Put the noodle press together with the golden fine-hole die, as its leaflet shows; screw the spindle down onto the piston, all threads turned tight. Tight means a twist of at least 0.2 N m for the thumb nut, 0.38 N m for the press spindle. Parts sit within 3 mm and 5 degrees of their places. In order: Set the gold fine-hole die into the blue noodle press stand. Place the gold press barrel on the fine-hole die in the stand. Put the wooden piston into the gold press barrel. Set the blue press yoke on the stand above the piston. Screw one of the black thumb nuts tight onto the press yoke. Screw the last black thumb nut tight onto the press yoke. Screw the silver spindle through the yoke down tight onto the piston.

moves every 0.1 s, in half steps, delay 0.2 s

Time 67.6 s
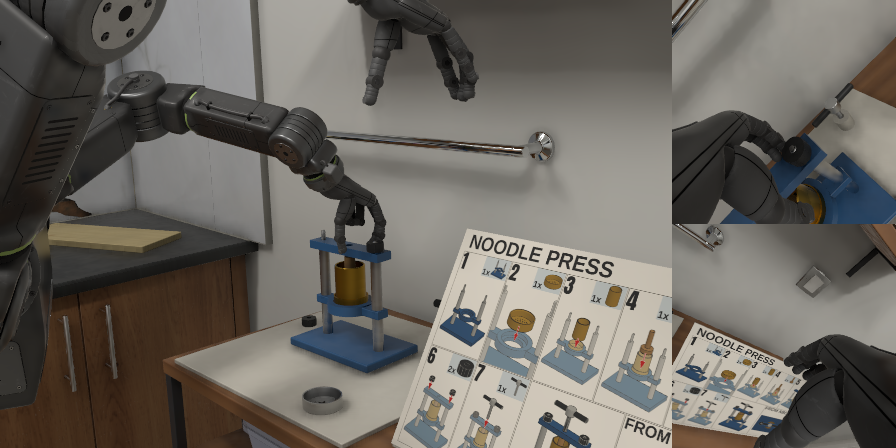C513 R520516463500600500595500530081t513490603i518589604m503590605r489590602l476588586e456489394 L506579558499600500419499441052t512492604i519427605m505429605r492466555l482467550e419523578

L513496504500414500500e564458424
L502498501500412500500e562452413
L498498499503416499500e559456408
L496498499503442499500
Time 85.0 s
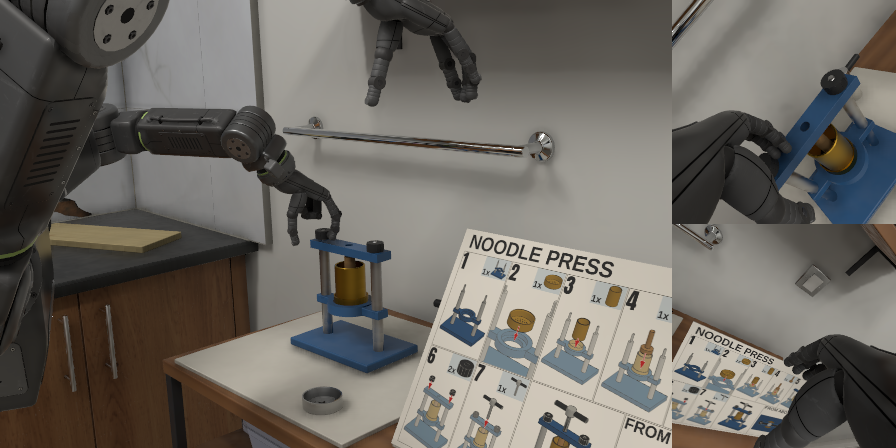C513 R520516462500600500595500530081t513490603i518589604m503590605r489590602l476588586e456489394 L485579572500600500412500453052t513493605i520430605m506427605r491466555l482467550e393536590

L462500559
L485502567
L513500550m499499500
L537498522i500498500m499498500
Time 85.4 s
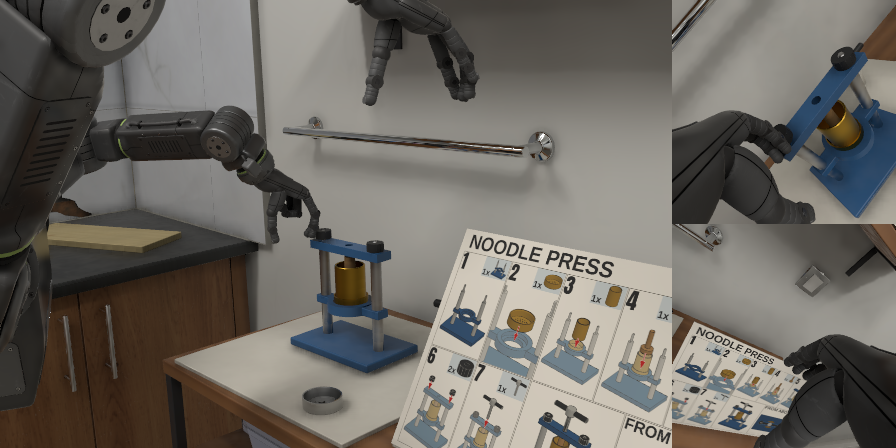C513 R520516462500600500595500530081t513490603i518589604m503590605r489590602l476588586e456489394 L478579578501600500412501453049t512493605i520430605m506432605r491466555l482467550e386539591

L547498490m500497500e548474494
L548498469i500499500m500498500e553472492
L533498469e538478493
hold
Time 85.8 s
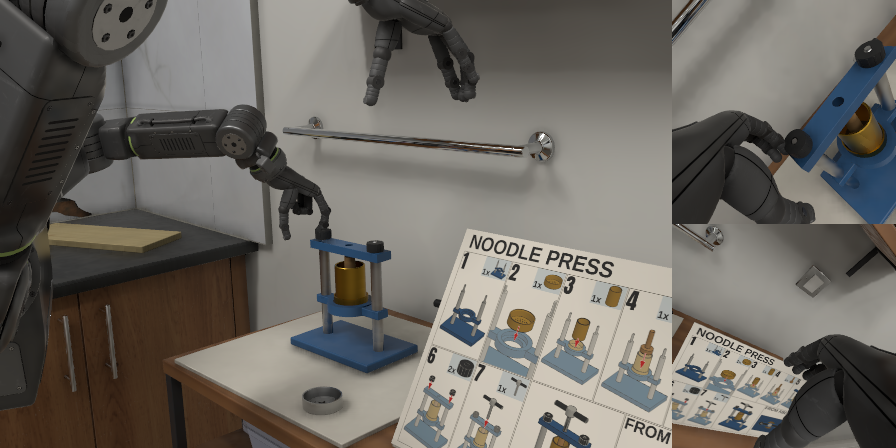C513 R520516463500600500595500530081t513490603i518589604m503590605r489590602l476588586e456489394 L484579582500600500412500453052t513493605i518427605m505429605r491466555l482467550e390537591

Li502504501
hold
hold
L502498473i500503500
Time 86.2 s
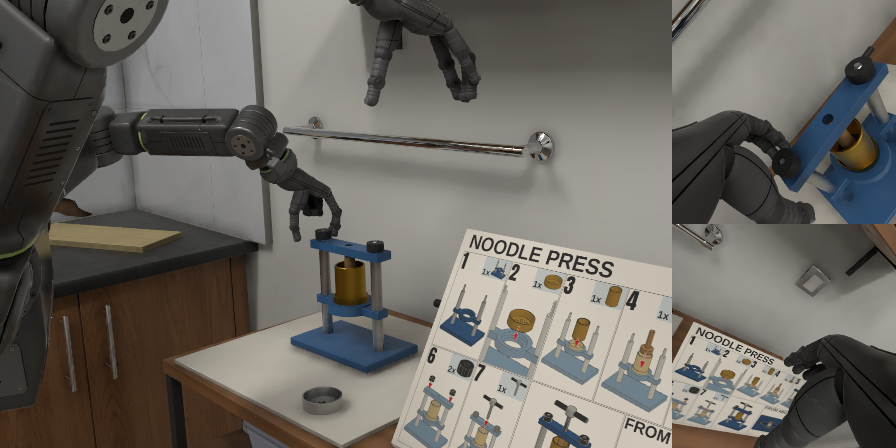C513 R520516462500600500595500530081t513490603i518589604m503590605r489590602l476588586e456489394 L487579579500600500412500453052t513493605i520428605m505428605r491466555l482467550e393536590

L504496453
L496496446i500503500m501502500
L480498456i500500499m501506500
L463498478i500499500m501508500
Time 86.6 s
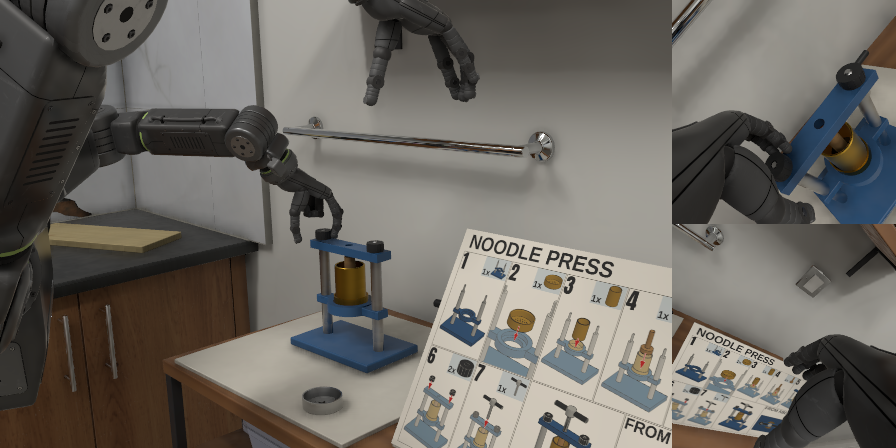C513 R520516462500600500595500530081t513490603i518589604m503590605r489590602l476588586e456489394 L488579575500600500412500453053t513493605i520430606m505423606r491466555l482467550e395535590

L453498502m500507499
L449498528
L454500546
L472502560
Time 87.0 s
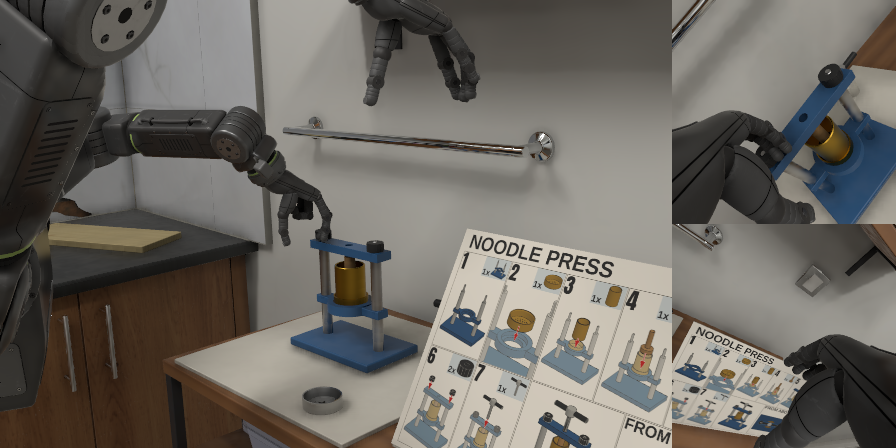C513 R520516462500600500595500530081t513490603i518589604m503590605r489590602l476588586e456489394 L482579572501600500411501454050t513493605i520429606m507431605r491466555l482467550e391536590

L498502560m499498501
L521500538m499497501
L538498512
L545496485m500498500e546472494
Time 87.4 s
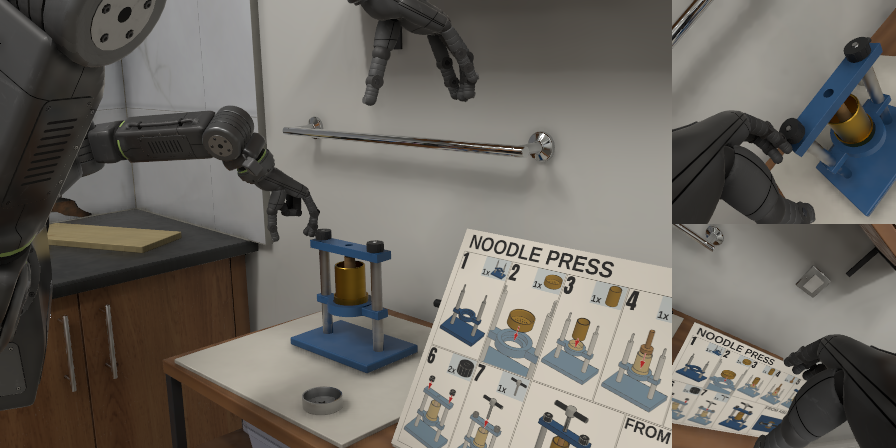C513 R520516462500600500595500530081t513490603i518589604m503590605r489590602l476588586e456489394 L479579583500600500412500453050t513493605i520430606m505431605r491466555l482467550e385540592

L543496470
L531496468i502497500
Li502501500
Li502503500
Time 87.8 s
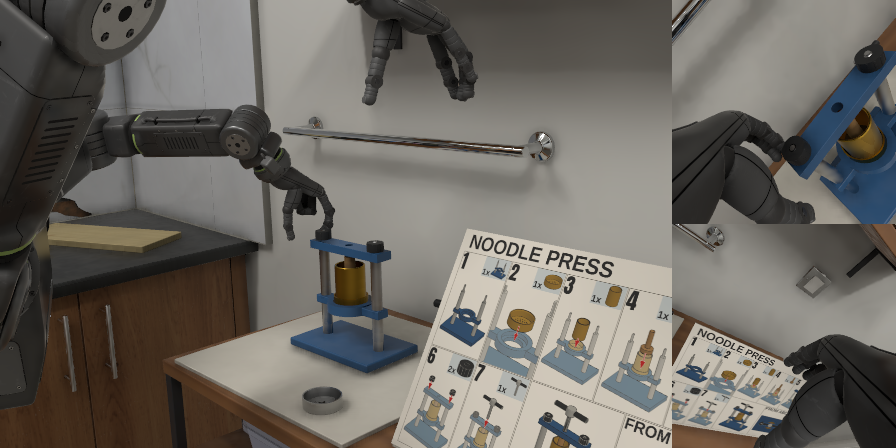C513 R520516463500600499595500530081t513490603i518589604m503590605r489590602l476588586e456489394 L485579582500600500412500453052t513493605i518426605m505429605r491466555l482467550e390537591

Li501503500
hold
L498498493
L502498473i500503500
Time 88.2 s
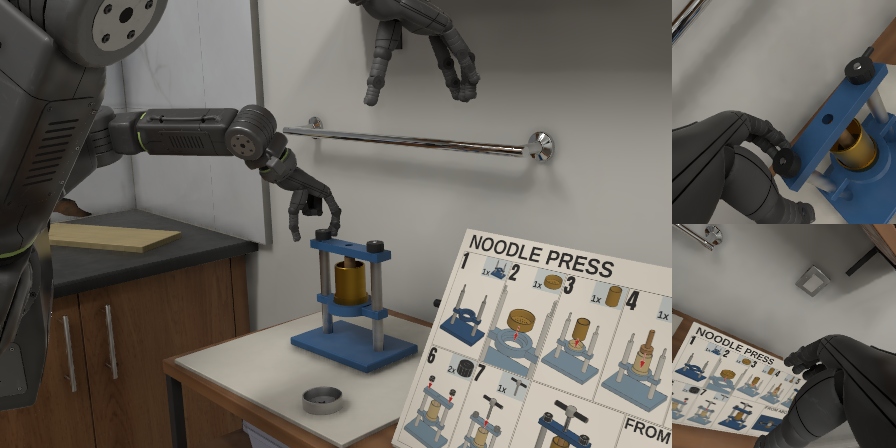C513 R520516462500600500595500530081t513490603i518589604m503590605r489590602l476588586e456489394 L487579579500600500412500453053t513493605i521427605m505428605r491466555l482467550e393536590

L504498455i500504499m500503499
L496498448
L482498457i499500500m501508499
L465498478m501509500
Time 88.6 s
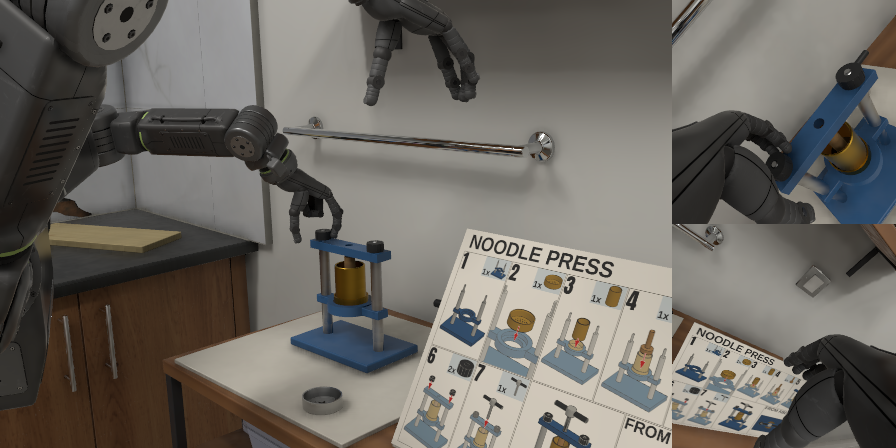C513 R520516462500600500595500530081t513490603i518589604m503590605r489590602l476588586e456489394 L487579576500600500412500453053t513493605i521431605m505423605r491466555l482467550e394535590

L454498500i499498501m500509500
L450498526i500499500m500506500
L452500546
L470502560m499500500
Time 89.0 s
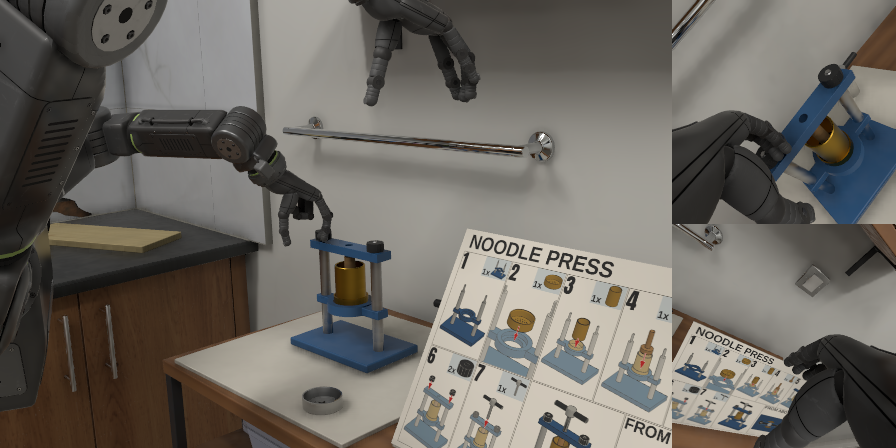C513 R520516462500600500595500530081t513490603i518589604m503590605r489590602l476588586e456489394 L482579572501600500411501454050t513493605i520429605m507431605r491466555l482467550e392536590

L496500560m499497500
L521498538m499496500
L537498514m499496500
L544498487e544476495
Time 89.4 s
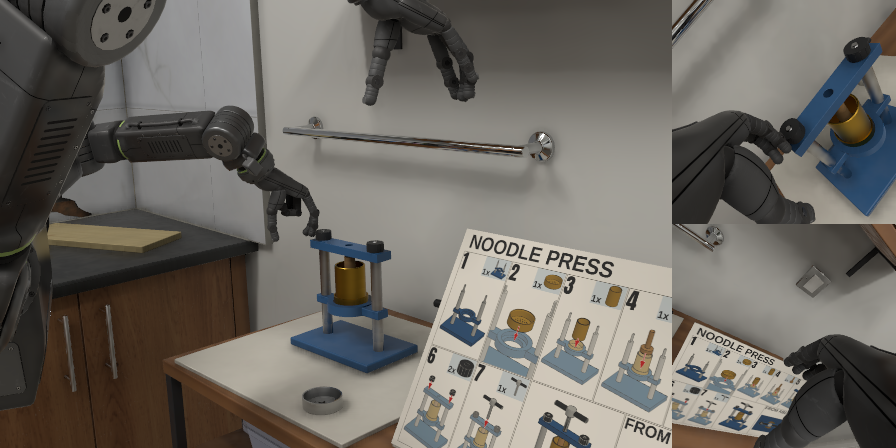C513 R520516462500600500595500530081t513490603i518589604m503590605r489590602l476588586e456489394 L478579582500600500412500453049t513493605i520429605m506432605r491466555l482467550e384540592

L542498467e549472492
L535498448
L523498436i502502500
L502496440i502505501
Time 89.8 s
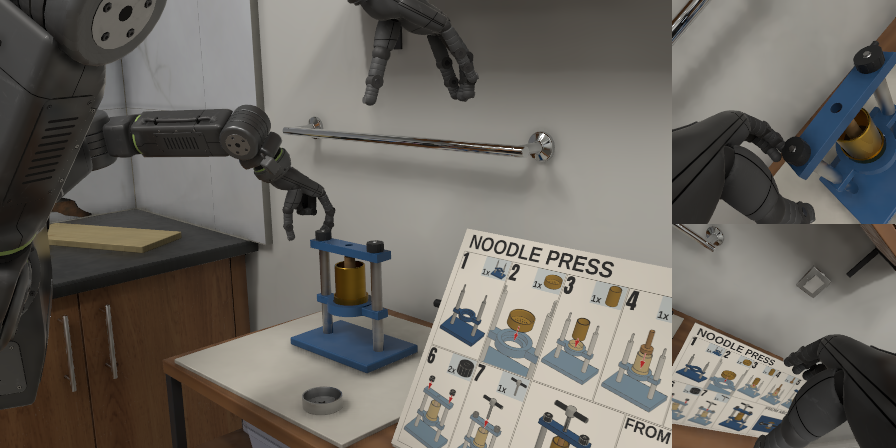C513 R520516463500600499595500530081t513490603i518589604m503590605r489590602l476588586e456489394 L485579581500600500412500453053t513493605i518425605m505429605r491466555l482467550e390537591

L492496453501496498500
L511496472500470500500i500501500m501507500
L537496495498438499500m501507500e581456471
L535498534500414500500e579434462
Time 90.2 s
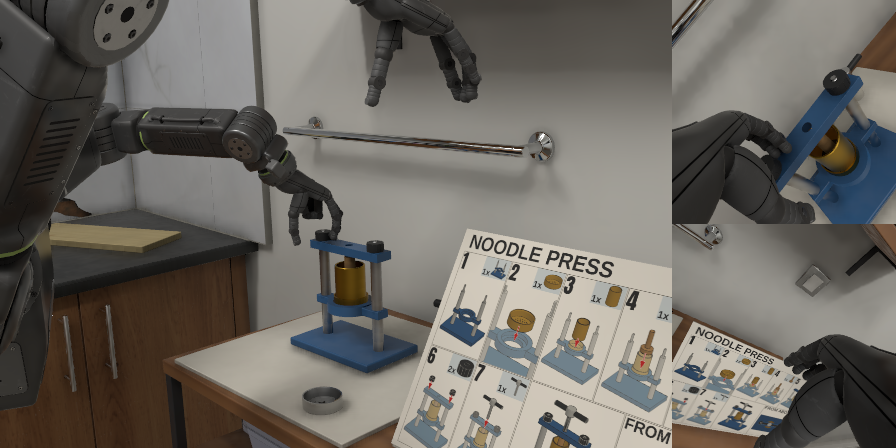C513 R520516462500600500595500530081t513490603i518589604m503590605r489590602l476588586e456489393 L487579572500600500414501449052t512493605i520430606m505427605r491466555l482467550e396534589

L513498565500406500500m499500500e556434463
L493496561503402499500m499498500e549430457
L487498536501408498500e558424445
L492496512503434499500e552438449
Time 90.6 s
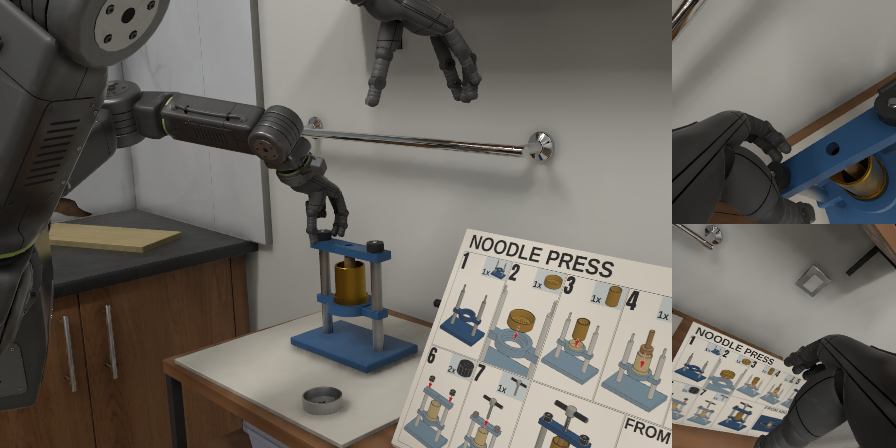C513 R520516462500600500595501530081t513490603i518589604m503590605r489590602l476588586e456489394 L491579579500600499451499413050t512493605i520430605m505430605r491466555l482467550e407524583

hold
L498498499502488501500
hold
hold
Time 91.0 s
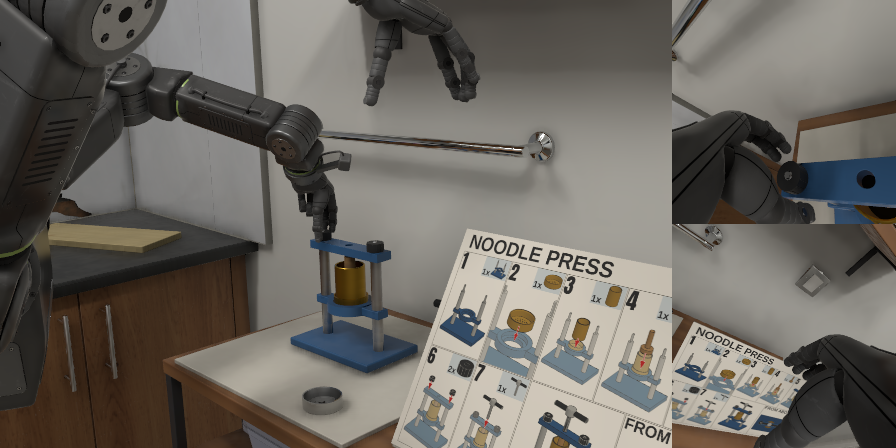C513 R520516462500600500595500530081t513490603i518589604m503590605r489590602l476588586e456489394 L491579581501600500478500402051t513493605i520430605m505429605r491466555l482467550e413516577

L496498499500502500500t500497500i500503500m500503500
L499498497500504500500t500492500i500509500m500508500
L499498497500512500500t500488500i500512500m500512500
L499498497500522500500t500489500i500512500m500512500
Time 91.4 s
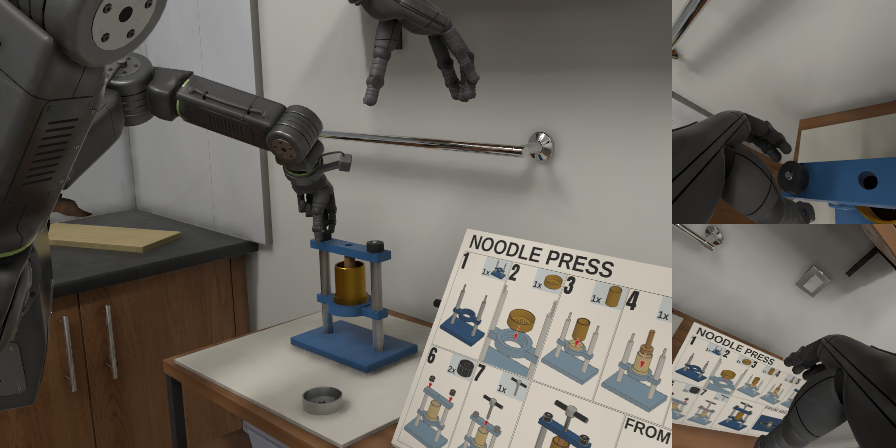C513 R520516462500600500595500530081t513490603i518589604m503590605r489590602l476588586e456489394 L490579581501600500478500402045t513490605i520433605m505432605r491466555l482467550e413516577

L498498499500548500500t500489500i500511500m500512500
L498498499500572500500t500491500i500505500m500505500
L499498497500590500500t500496500i500500499m500500499e433552546
L497498497500598500500t500494498i499504499m500504498e431578551
